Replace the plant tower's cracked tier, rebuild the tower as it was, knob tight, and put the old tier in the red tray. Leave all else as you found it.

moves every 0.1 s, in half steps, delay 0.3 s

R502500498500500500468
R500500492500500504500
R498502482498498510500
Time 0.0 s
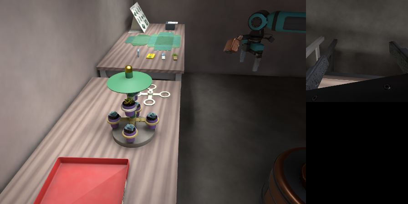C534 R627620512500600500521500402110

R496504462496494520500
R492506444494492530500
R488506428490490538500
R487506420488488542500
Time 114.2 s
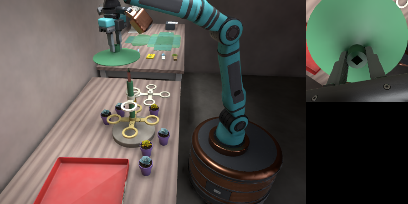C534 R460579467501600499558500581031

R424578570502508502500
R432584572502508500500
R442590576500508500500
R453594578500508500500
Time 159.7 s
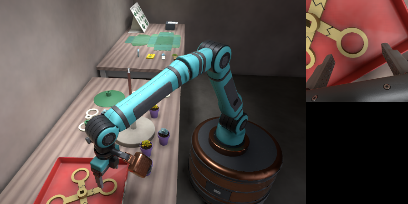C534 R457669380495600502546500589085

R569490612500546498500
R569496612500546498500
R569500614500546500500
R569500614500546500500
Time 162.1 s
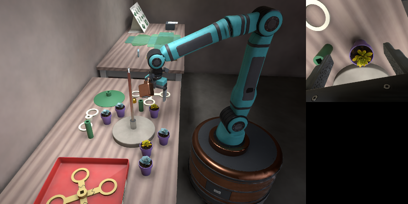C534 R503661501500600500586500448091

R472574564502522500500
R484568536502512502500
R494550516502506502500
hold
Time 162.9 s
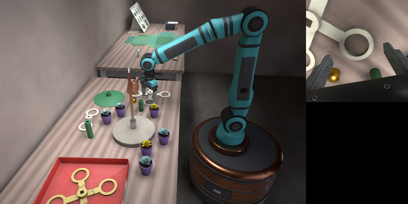C534 R494677525500600500565500424091

hold
hold
R502500498
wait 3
R500514500
R498528500
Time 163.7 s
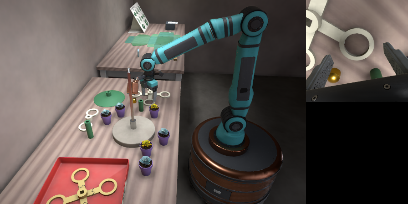C534 R493677525500600500565501424091

R498544500
R500548500
R502542500
R502528500500498500500
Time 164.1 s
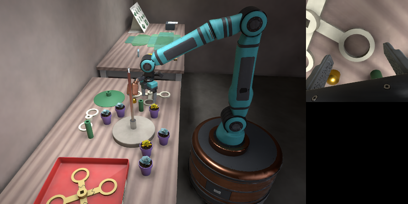C534 R493680525500600500565501424091

hold
hold
hold
R502500500500500500494
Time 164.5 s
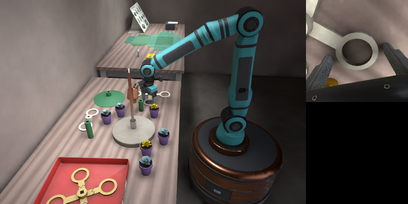C534 R493686525500600500566500425091

hold
R502502500500500500494
hold
R502502498500500500494
hold
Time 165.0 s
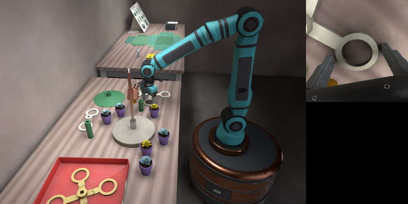C534 R493686525500600500566500425085

R502500500500500500494
hold
R502500500500500500494
hold
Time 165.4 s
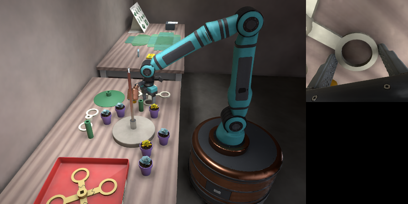C534 R493687525500600500566500425075

hold
hold
R502484496
R504466490500496500500
R510438472500484502500
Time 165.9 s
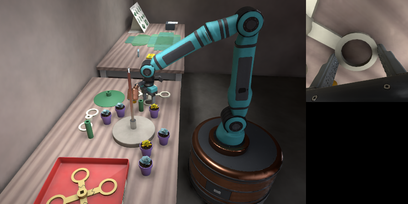C534 R493687525500600500566500425069

R518416452500472502500
R524402434500462500500
R531396422500456500500
R537398418500454498500
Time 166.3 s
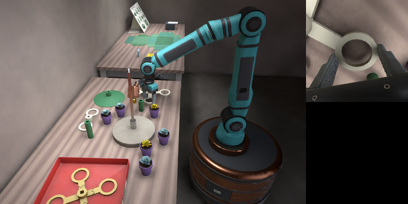C534 R494680522500600500570500428069

R543398416500452500500
R551402416500454500500
R559406416500454500500
R567410416500454498500
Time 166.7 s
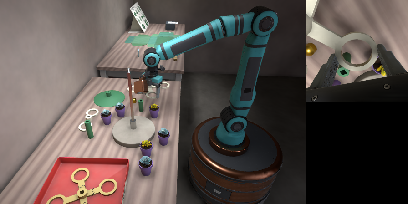C534 R499662509500600500586500449069

R573414416500454498500
R577416416500456498500
R579418419500456500500
R573414420500456500500
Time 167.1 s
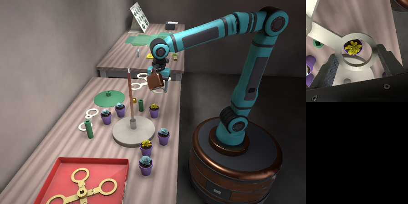C534 R509646494500600500597501475069

R561410420498454500500
R538404424498454498500
R514398426500452498500
R486392434500454498500
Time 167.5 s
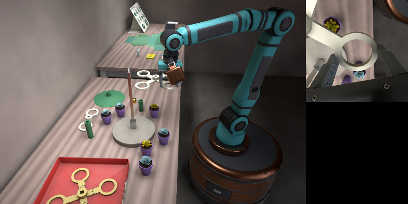C534 R522631480499600500600501502069

R462390440500454500500
R438392450500458500500
R422396455500460500500
R412404461500462500500
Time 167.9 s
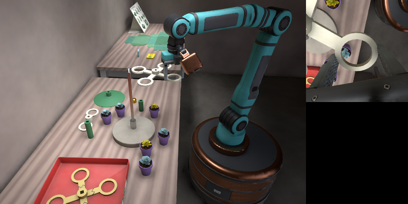C534 R523613468500600500595500530069

R410416463500464502500
R420444469500468502500
R434474476500474502500
R456510486500482502500
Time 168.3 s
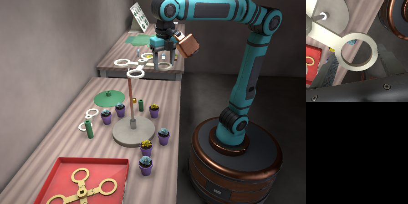C534 R510595460501600500585500553069

R476530492
R492528498
R498516500
hold
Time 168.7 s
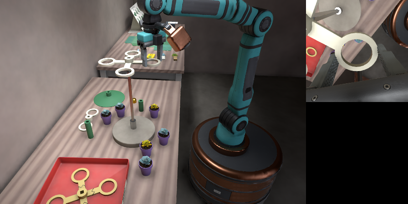C534 R499591456500600500576500565069

hold
hold
R502514500
R502526500502498502500
R502534500
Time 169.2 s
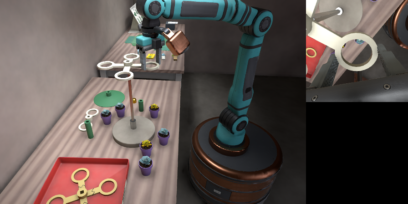C534 R498593455500600500576500565069

R502532502
R502524502
R502518502
hold
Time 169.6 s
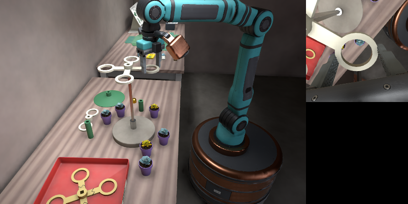C534 R498598455500600500575500566069

hold
hold
hold
hold
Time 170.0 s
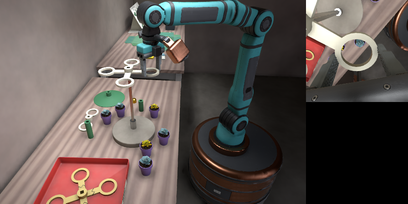C534 R498601455500600500575500566069

hold
R502500502
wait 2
R502516502
R502536502
R502564502
R502584500
R502598500
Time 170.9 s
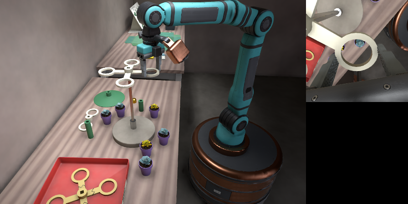C534 R498602456500600500575500566069

R502604500
R502606502
R502606502
R502606502
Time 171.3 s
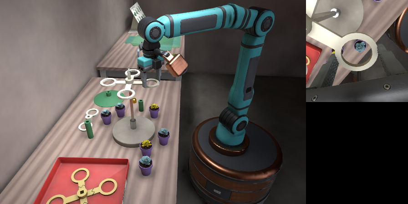C534 R498616455500600501575500566069

R504606500
R504606500
R502606500
R502606502
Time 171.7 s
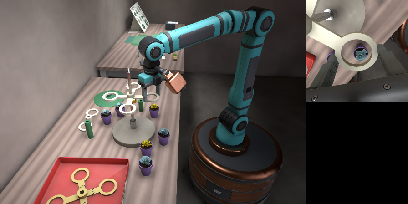C534 R498635456500600501575500566069

R500602502
R502588502
R502570500
R502546500
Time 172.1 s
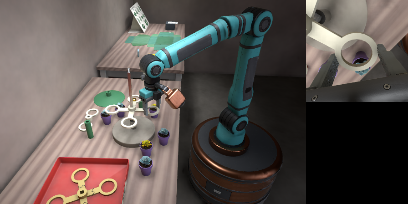C534 R498654456500600500575500566069

R502528500
hold
hold
hold
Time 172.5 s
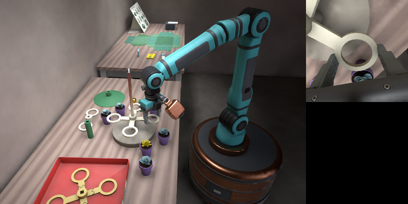C534 R499666456500600500575500566069

R500502502500500500516
hold
hold
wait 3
R502500500
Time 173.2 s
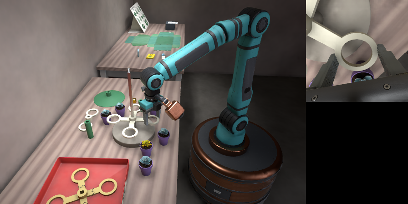C534 R498667456499600500575500566069

R502500500
R502498500
R502484500
R502468500
R500448494
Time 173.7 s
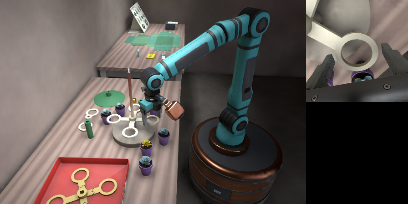C534 R498667456500600500575500566085

R494440484502500502500
R484444456504500504500
R472454426508500508494
R465472400510498510500
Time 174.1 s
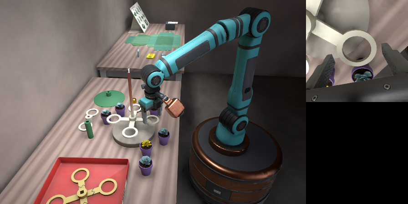C534 R498662455500600500575500566085

R459484388512498510500
R455494382512498510494
R451502384512498512500
R439506390514498514494
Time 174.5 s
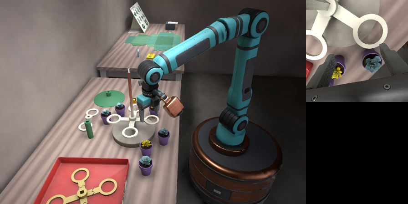C534 R494653445496600504575500566079

R425506404516498516500
R404506431518498518494
R390506465520496520500
R382506507520496522494
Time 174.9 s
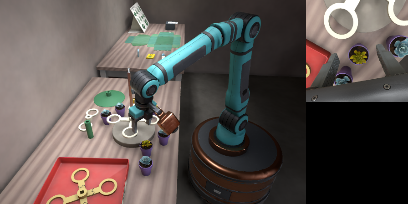C534 R485653424489599512574500567067

R380506537520496520500
R382504563518496520494
R385502577518498518500
R389502583518498520500
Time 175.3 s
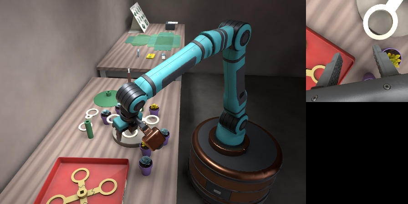C534 R467654416479595524573499568055

R389502587520498520500
R391504589522496522500
R395504591524496522500
R401504589524496526497
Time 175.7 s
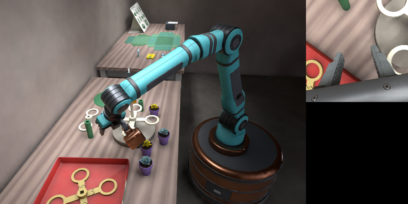C534 R447654427468589533572500569049

R411504583524496526500
R432506570520496522500
R454508550516498516500
R478504530
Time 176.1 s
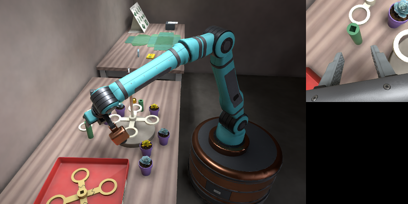C534 R428655442457579544571500571046

hold
hold
R502500502
hold
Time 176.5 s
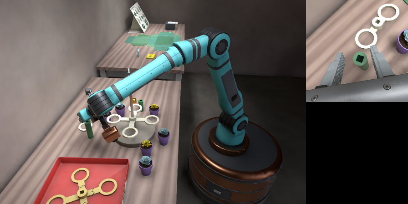C534 R418656451448569551570500572046

R502502502
R502516502500498500500
R502532502
R502552502
R500558500
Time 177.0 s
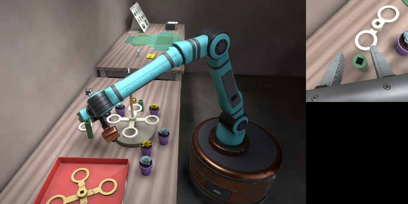C534 R418656452448568551570500572046

R502550500
R502534500
hold
R502506502
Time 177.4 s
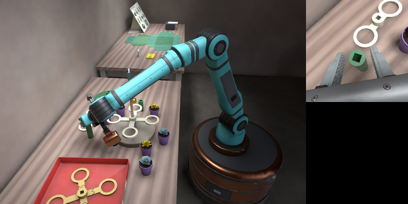C534 R418665452447568551569500572046

hold
R502500502500500500494
hold
R502500502500500500494
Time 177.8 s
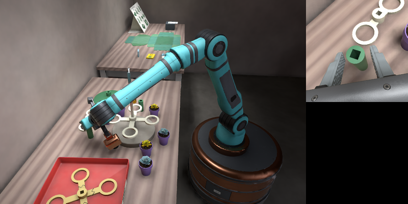C534 R418668452447568551569500572046

hold
R500500502500500500494
hold
R500500500500500500494
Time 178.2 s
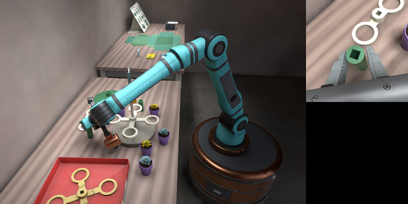C534 R418668452447568551569500572034

hold
hold
R502500502
R502500502500500502494
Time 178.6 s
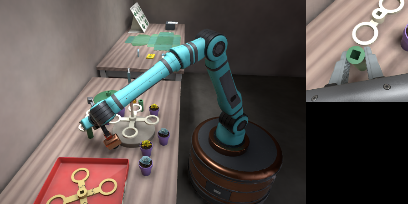C534 R418668452448568551569500572027

hold
hold
hold
R504484502
R508466502
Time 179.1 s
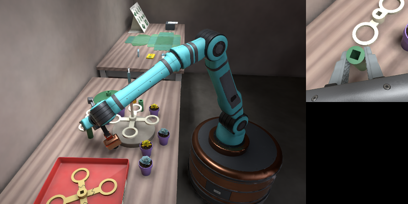C534 R418668452447568551569500572026

R522434504498504500500
R536412506498506500500
R550392508500510500500
R558384510500510500500
R560384510500514500500
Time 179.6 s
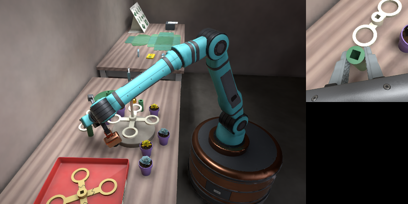C534 R419663452447568551570500572026

R560384510500516500500
R556390506500518500500
R552400504500520500500
R550402504500522500500
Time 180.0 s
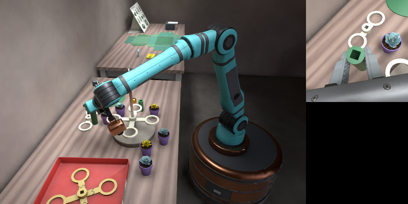C534 R428643453450568554574500568026

R552402506502520500500
R556394508502516500500
R560388510502512500500
R564384512500510500500
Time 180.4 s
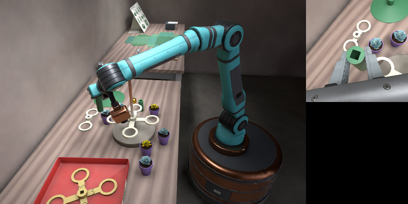C534 R438625454457569559581501559026

R564384514500510500500
R564384514500508500500
R564384514500508500500
R566386514500506500500
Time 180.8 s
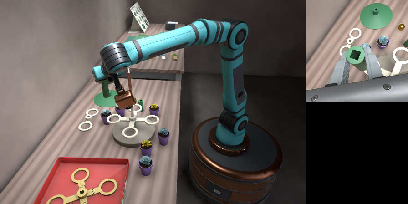C534 R448606455462568562585500552026

R568388514500506500500
R568400514502506500500
R564418512502506500500
R556452512502506500500
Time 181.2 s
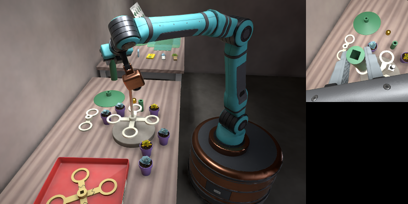C534 R458585457465569564588500548026

R544486510500506500500
R528520508
R516534504
R508530502
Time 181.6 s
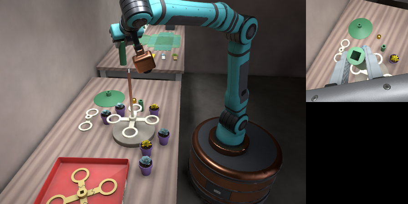C534 R470570459467568565589500545026

hold
R502506502
hold
hold
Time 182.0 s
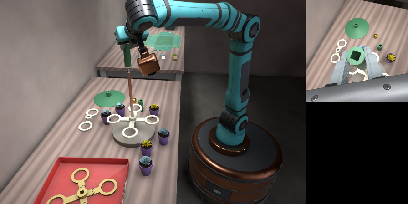C534 R473574460468568566590500544026

hold
R502502502498498500500
R502504502496496498500
R502512502494494498500
R502520502
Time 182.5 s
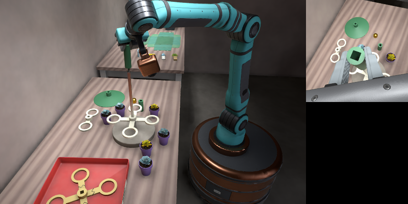C534 R473575460468568566590500544026

R502526502
R502526502
R502524502
R502518502
